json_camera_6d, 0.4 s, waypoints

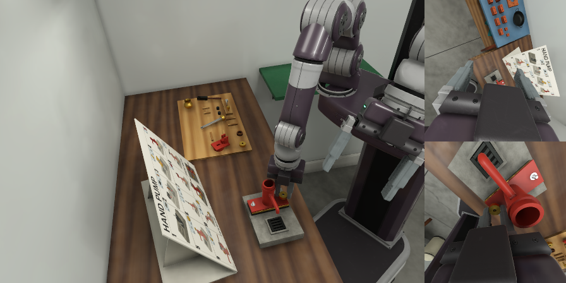R 211 149 947, 8 75 65, -94 -16 29, 23. L 243 58 532, -35 86 38, -89 -44 16, 94. Base. Camera 815, -8 -75 -66
{"right": {"position": [0.211, 0.149, 0.947], "rotation": [-0.322, 0.641, -0.697, -0.943, -0.155, 0.294], "gripper": 0.023}, "left": {"position": [0.243, 0.058, 0.532], "rotation": [-0.301, 0.279, -0.912, -0.886, -0.436, 0.159], "gripper": 0.094}, "base": [0.000, 0.000, 0.000]}

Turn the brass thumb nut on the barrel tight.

{"right": {"position": [0.216, 0.151, 0.943], "rotation": [-0.902, 0.336, -0.272, -0.425, -0.571, 0.702], "gripper": 0.000}, "left": {"position": [0.243, 0.059, 0.532], "rotation": [-0.302, 0.279, -0.912, -0.886, -0.435, 0.160], "gripper": 0.094}, "base": [0.000, 0.000, 0.000]}
